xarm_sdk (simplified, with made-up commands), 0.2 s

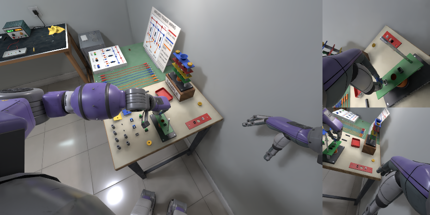R 329 -249 201, -7 16 -99, 91 42 0, 96, tips 15 -12 123, 21 106 124, 4 106 125, -13 107 122. L 410 115 95, 19 17 -97, -66 75 1, 1, tips 15 -36 124, 16 -59 125, 7 -44 64, -10 -42 56. Base. Camera 92 20 606, 56 16 -82, 27 -96 0
right.set_servo_cartesian([328.6, -248.5, 201.3, -179.9, -9.9, 115.0])
right.set_gripper_position(850)
right.move_thumb(15.0, -12.1, 123.1)
right.move_index(21.1, 105.7, 124.2)
right.move_middle(4.0, 106.3, 125.3)
right.move_ring(-12.5, 106.7, 121.6)
left.set_servo_cartesian([409.9, 114.9, 94.8, 179.6, 14.8, -138.9])
left.set_gripper_position(9)
left.move_thumb(15.0, -35.6, 124.0)
left.move_index(16.1, -58.9, 125.1)
left.move_middle(6.6, -44.3, 63.6)
left.move_ring(-9.8, -42.2, 56.0)
base.move(0.0, 0.0, 0.0)

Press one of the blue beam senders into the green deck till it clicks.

right.set_servo_cartesian([328.7, -248.7, 201.1, -179.9, -10.0, 115.0])
right.move_thumb(14.9, -12.0, 123.1)
right.move_index(21.1, 105.6, 124.3)
right.move_ring(-12.6, 106.7, 121.6)
left.set_servo_cartesian([410.0, 114.7, 92.9, 179.8, 14.8, -138.9])
left.set_gripper_position(0)
left.move_thumb(17.0, -52.8, 117.8)
left.move_index(18.8, -43.3, 119.0)
left.move_middle(6.6, -45.2, 62.6)
left.move_ring(-10.3, -42.7, 56.0)
